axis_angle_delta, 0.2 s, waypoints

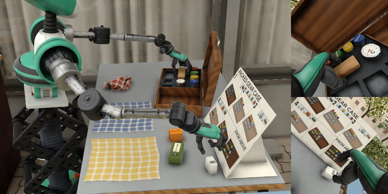R 511 -713 921, 16 -2 -99, 98 -12 16, 47, tips 15 16 125, 24 78 126, 7 78 126, -10 40 66, -22 39 59. L 724 22 892, 8 -4 -100, -89 45 -9, 45, tips 15 -17 124, 24 -77 126, 7 -77 125, -10 -40 63, -22 -39 58. Base. Camera -50 -1663 1702, 28 84 -46, 94 -33 -3

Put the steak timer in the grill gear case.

right position: 0.0 0.0 0.0; gripper: 4.7; thumb: 0.0 0.0 0.0; index: 0.0 0.0 0.0; middle: 0.0 0.0 0.0; ring: 0.0 0.0 0.0; little: 0.0 0.0 0.0
left position: 0.0 0.0 0.0; gripper: 4.6; thumb: 0.0 0.0 0.0; index: 0.0 0.0 0.0; middle: 0.0 0.0 0.0; ring: 0.0 0.0 0.2; little: 0.0 0.0 0.1
base: 0.0 0.0 0.0
